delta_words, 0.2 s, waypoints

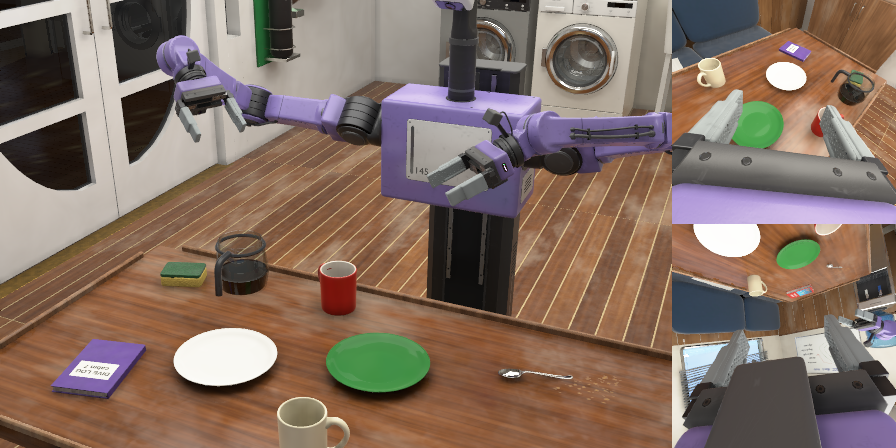R -253 514 1625, 46 59 -66, 82 -1 57, 94. L 194 566 1409, -88 42 -23, -23 4 97, 94. Camera 897, -1 41 91, 100 2 0

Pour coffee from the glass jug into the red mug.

R left 4 down 28 near 16 tipaway 11 cw 3 tipright 2 L right 0
